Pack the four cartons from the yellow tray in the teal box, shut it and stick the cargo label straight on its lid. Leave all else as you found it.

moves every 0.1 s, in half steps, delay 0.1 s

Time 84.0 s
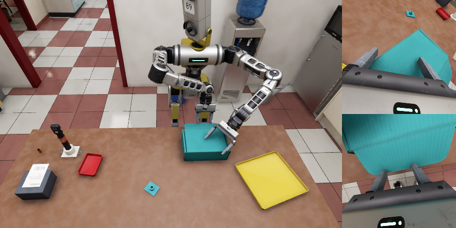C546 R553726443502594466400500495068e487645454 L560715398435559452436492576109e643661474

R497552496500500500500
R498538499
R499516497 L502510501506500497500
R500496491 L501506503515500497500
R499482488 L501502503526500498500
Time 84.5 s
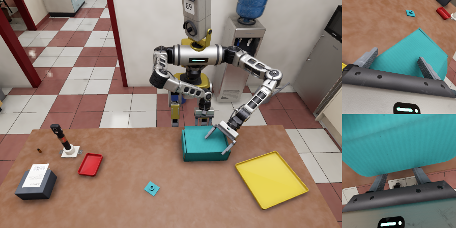C546 R553733443502594466400500495068e488650453 L560715398436561454436489576109e642661473

R500470482502502501500 L499500506536500501500
R500462482506502501500 L499498506540500501500
R501458480512502499500 L499500506540500501500
R502456479516502499500 L499500506542500502500
R501454476521502500500e491480504 L497500505542500502500
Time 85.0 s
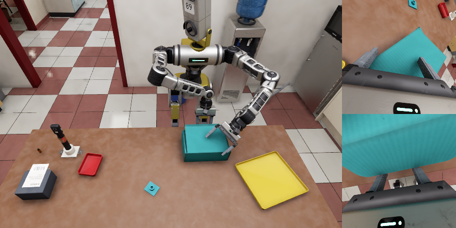C546 R553724439501597474400500495068e485646454 L560713397435572475436465568109e636661469

R501454473522502501500e494486503 L497500505542500502500
R500458470522502501500 L497500505542500502500
R501470464518500500500 L497502505536502501500
R504484459513500500500 L495504504527502501500
R504496463509502500500 L496506507516502499500
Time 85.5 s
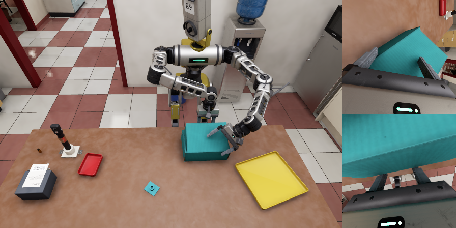C546 R553716432500600492400499494068e485646454 L560711396433574498437445554109e624662464

R502502471505502498500
R500502482503502499500
R500498491
hold
hold
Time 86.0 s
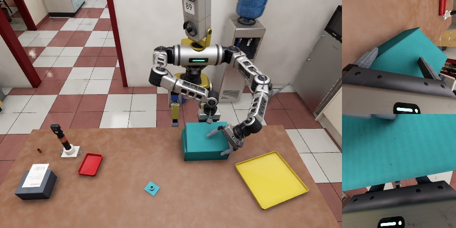C546 R553717429500600495400499495068e486647454 L560711396433574500437443553109e623663463

L499508506496502498500
L499510506492502498500
L501512507486502497500
L500512509480502496500
L500514509475502496500
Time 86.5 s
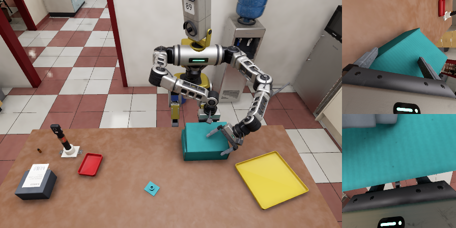C546 R553717429500600495400499495068e487647454 L559712397433574492437449558109e629662465

L500514509473502495500
R500496504 L500514509473502495500
R500496513 L501510507475502496500
R498498517 L502510505476502499500
R499498515 L500510504476502499500e524492515
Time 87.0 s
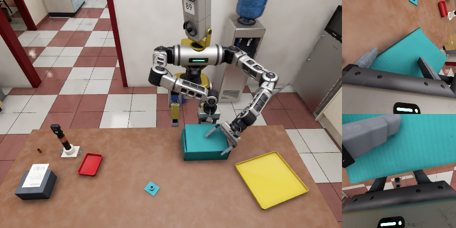C546 R553716430500600495400500495068e486647454 L559714398435572476436464568109e636662469

R501498512 L500510504474500498500e520492513
R501496507 L501508503475500496500
R499490515 L501510503475500496500
R499480527 L501510503474500498500
R498474533 L501510503474500498500
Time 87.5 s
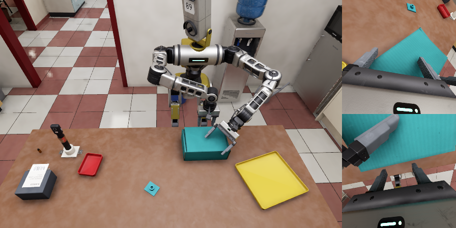C546 R553714435500600495400500496068e484644454 L559715399436564458435484575109e642661473

R499476531 L502510501476500499500
R499486520 L500510500481500497500
R499494506 L500508500488502498500
hold
L502508501
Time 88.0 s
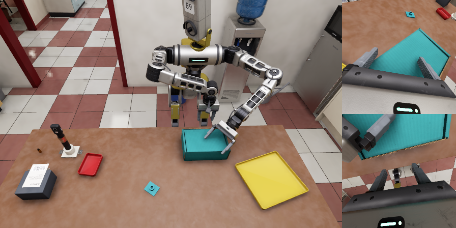C546 R553710440500600495400500496068e483642455 L559716399435557450436495577109e643659473

L502508501499500497500
hold
hold
R488498496499502493500 L514494507502498496500
R475492491499506486500 L530480516503496495500
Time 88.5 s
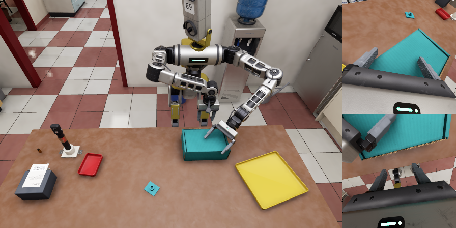C546 R552710439502600494400502496068e481642455 L560716400435557450436495576109e644658474

R458484485500510475500 L554470531503492495500
R449478477499512468497 L574472548506490494500e554450556
R441478471498514465500 L587478558507488495500
R437478464498514465490 L591482559507488495496
R437480453498514465500 L593488559508486493500
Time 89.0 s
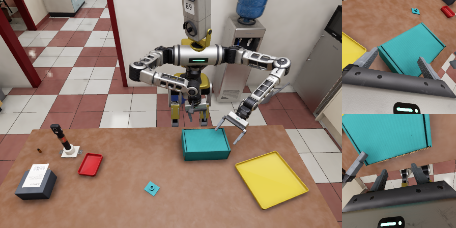C546 R538705433529595491405529507055e455646462 L580709412443563446428495570107e658649490

R435482443498514465490 L593490559510486494482
R432488432498516465500 L593488559511484492500
R431492425498516465492 L593486559512482490476
R429496421498514465500 L594484557514480491500
R427500420497514467500 L596484558515478490480
